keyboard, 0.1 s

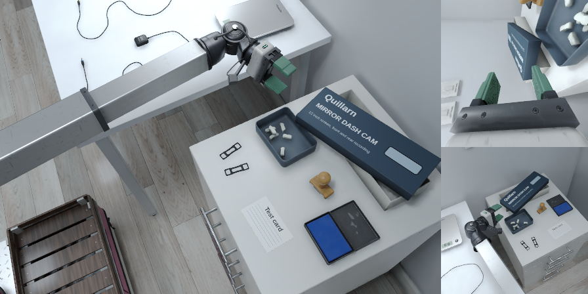R 93 786 665, 70 21 -68, -29 96 0, 61. Camera 924, -8 86 51, 100 10 0

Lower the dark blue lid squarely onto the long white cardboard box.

> d10 f9 s1 i2 e1 l2
